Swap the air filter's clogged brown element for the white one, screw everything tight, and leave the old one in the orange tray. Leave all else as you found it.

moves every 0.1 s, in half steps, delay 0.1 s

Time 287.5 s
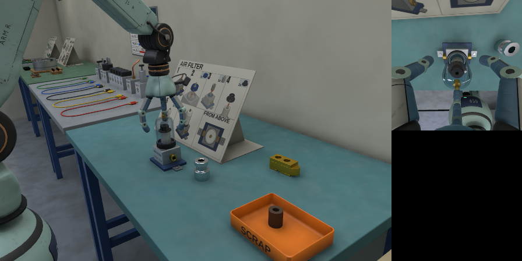C520 R474575474499600500505500400097t500443646i550527647m452529647e426462421

R500488500i500501500
R500466500
R500442500
R499424498
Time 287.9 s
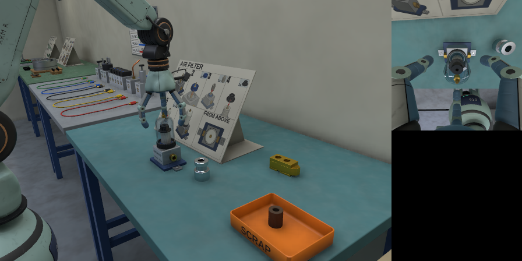C520 R474570474499600500505500400100t500442647i550529647m450529647e425461420

R493420492
R480428480
R465444464
R450464450
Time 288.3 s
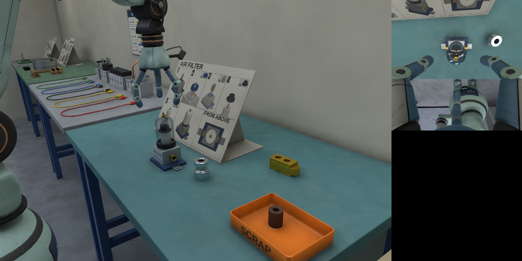C520 R472555472500600500505500400100t500442647i550529647m450529647e418457413

R444480446
R450486450
R459490460
R469492469
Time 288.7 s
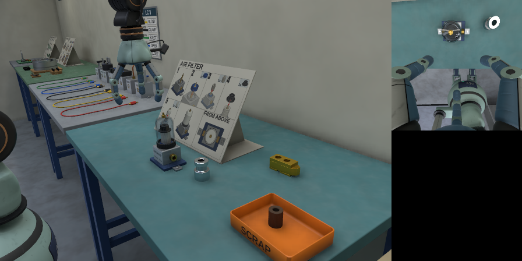C520 R460549460500600501505501400100t500442647i550529647m450529647e407453401

R480494482
hold
hold
hold
